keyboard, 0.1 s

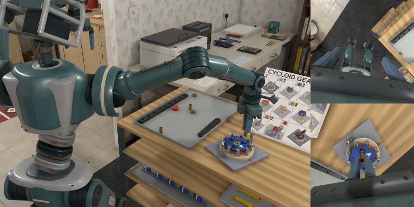R 356 663 1017, 0 100 -1, 15 -1 -99, 12. L -343 409 1309, 0 100 0, 98 0 -19, 110. Base. Camera 780, -1 47 88, 100 1 0

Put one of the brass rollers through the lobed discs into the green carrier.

R> f5 x12
